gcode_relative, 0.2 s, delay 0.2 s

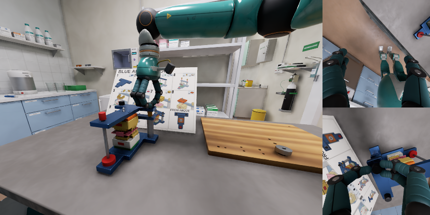R 519 -142 122, -2 3 -100, -57 82 4, 16, tips 0 -18 129, 12 15 130, -12 15 130. L 398 227 232, 0 0 -100, 0 -100 0, 126, tips 0 75 145, 12 -74 147, -12 -74 147. Base. Head -24 14. Camera 193 -38 208, 88 -39 -25, -41 -91 0

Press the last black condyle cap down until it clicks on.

T1 G91 G1 X-4.8 Y6.2 Z7.6 A-0.8 B-0.5 C0.0 S22.3
T1 M100 (index) 0.0 0.9 0.0
